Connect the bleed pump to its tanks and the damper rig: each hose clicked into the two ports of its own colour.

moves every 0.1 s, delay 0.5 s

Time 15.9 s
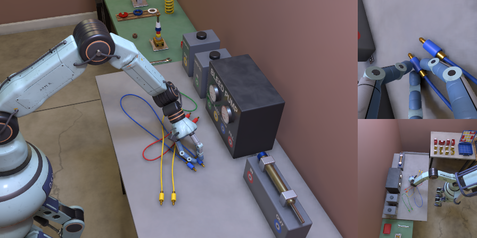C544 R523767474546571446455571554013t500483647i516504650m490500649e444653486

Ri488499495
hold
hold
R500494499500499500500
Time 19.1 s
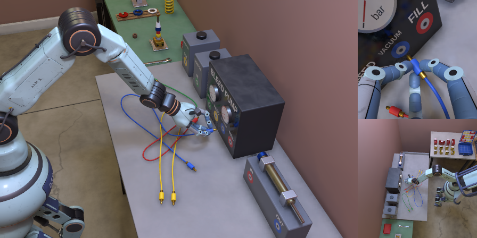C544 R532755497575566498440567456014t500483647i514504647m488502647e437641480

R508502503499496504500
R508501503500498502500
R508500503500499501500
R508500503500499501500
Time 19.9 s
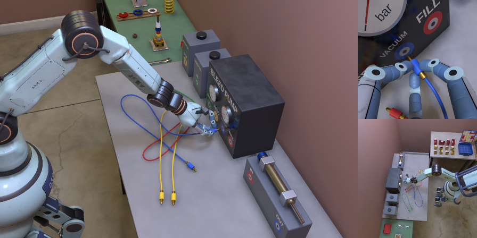C544 R536756498571570502439562451014t500483647i514504647m488502647e439643479

R506499502
hold
R505500501
hold
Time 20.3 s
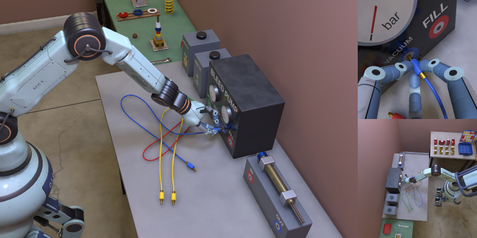C544 R539756499570571502439562450014t500483647i514505648m488502647e440644479

hold
hold
R503500502493500497500
R503500502485500494500
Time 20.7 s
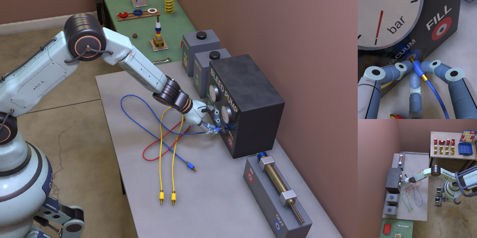C544 R540756500570571502439562450014t500483647i513508648m488502647e441645479

R502501503482500494500
R502501503483500495500
R503501502489501496500
R503500500497501498500
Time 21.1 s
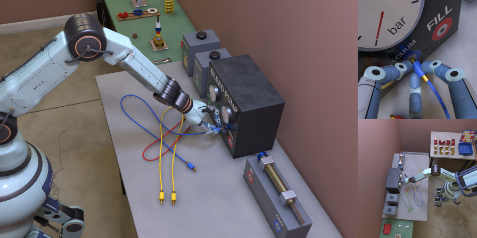C544 R540756500570571502439562450014t500483647i513508648m488502647e441645479

R503499499506500501500
R504499498514500504500
R504498498518500505500
R504498498517499505500
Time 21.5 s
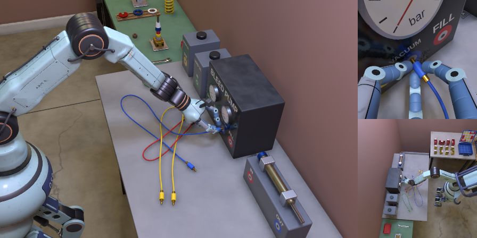C544 R540756500575565487443553437014t500483647i513509648m488502647e441648485

R503499499510499503500
R502500500504500501500
hold
hold
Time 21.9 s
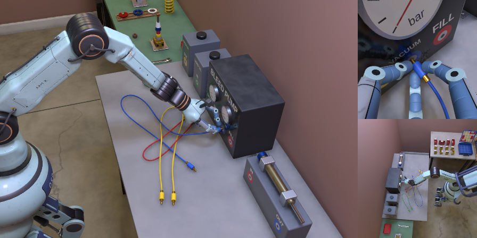C544 R540756500574567490442556441014t500483647i513509648m488502647e441647484

R503500501493500497500
R503501502486500495500
R502501503482500494500
R502501502483500495500
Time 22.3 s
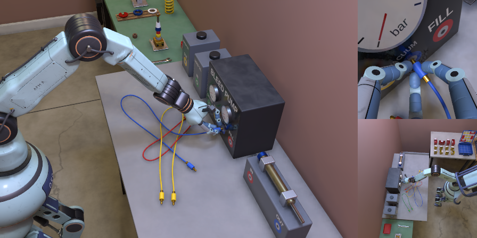C544 R540756500570571502439562450014t500483647i513508648m488502647e441645480

R503501501489500496500
R503500500497501498500
R503499500506500501500
R504499499514500504500
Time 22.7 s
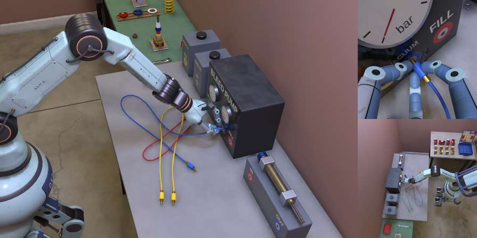C544 R540756500573568495441558444014t500483647i513509648m488502647e441646482

R504498498517500505500
R504499498517500505500
R502500498511500503500
hold
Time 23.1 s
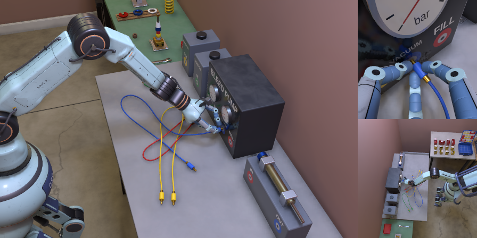C544 R540756500576563484443552436014t500483647i513509648m488502647e441648486

R502500500
hold
R502500501499500500500
R503500502493500498500
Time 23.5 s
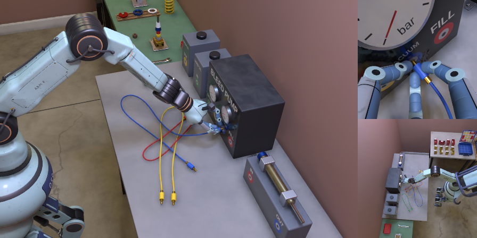C544 R541756500571570499440561448013t500483647i512508647m489502647e441646480

R503501503486500495500
R502501503483500494500
R501502502483500495500
R502501501489500496500
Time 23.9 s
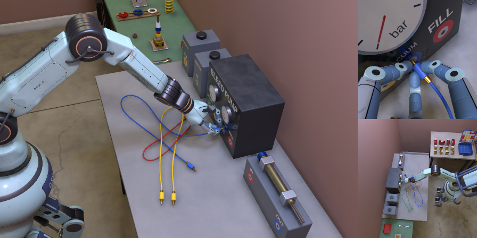C544 R541756500571571502439562450013t500483647i512507647m489501647e441645480

R502500500497500498500
R502499499506500501500
R503498498514500504500
R503498498517500505500
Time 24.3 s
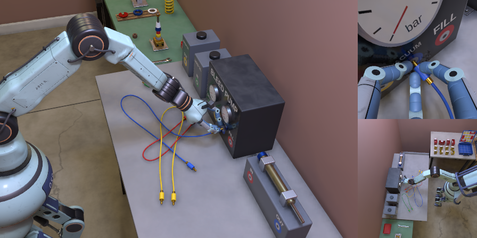C544 R541756500574567490442556440012t500483647i511506647m489502647e442647484

R503498498517500505500
R502499499511500504500
R501500499t500498501i488496494m512499494
Rt500496500i487496492m511500494
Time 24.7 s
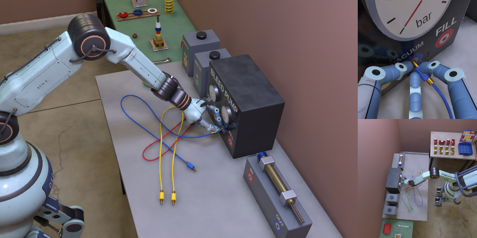C544 R541756501575565487443553437012t500483647i511506647m489502647e442648485

Rt500495500i486496491m510501494
Rt500494501m510502494
Rt500494502
Rt500494503i489495493
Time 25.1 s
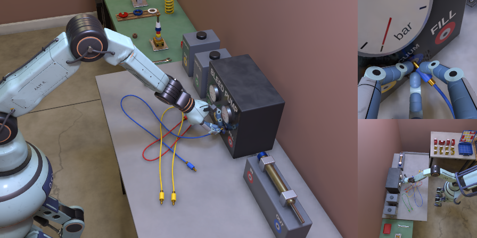C544 R542756500571571501439562450011t500484646i511506647m489502647e442646480

hold
R498499500500500501500
R495500499501500503500
R493500497503500505500
